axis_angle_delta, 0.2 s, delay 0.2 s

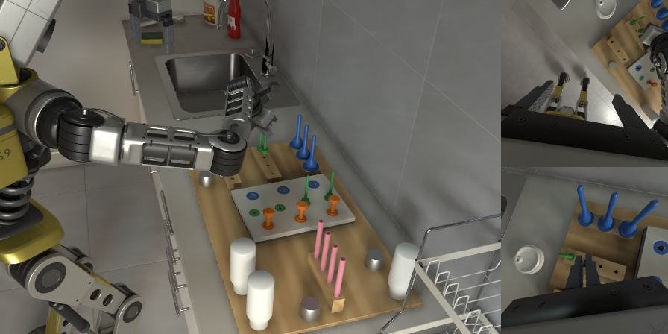R 607 -275 118, 51 -5 -86, -9 -100 0, 7. L 401 -49 396, 0 0 -100, 0 -100 0, 110. Base. Camera -454 -1072 949, 63 51 -58, 64 -77 2

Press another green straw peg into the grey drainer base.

right position: -5.4 -6.3 1.8; rotation: 0.04 0.08 -1.00 4.5; gripper: 0.0
left position: 0.0 0.0 0.0
base: 0.0 0.0 0.0
